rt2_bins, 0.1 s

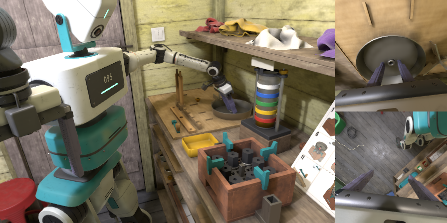R 240 -400 1137, 0 0 -100, 34 94 0, 128. L 488 609 872, 34 22 -91, -55 84 0, 47. Base. Camera 557 -632 1403, -30 87 -40, 95 30 -7

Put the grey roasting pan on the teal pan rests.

0 128 128 128 128 128 128 0 128 128 128 128 128 128 161 128 128 128
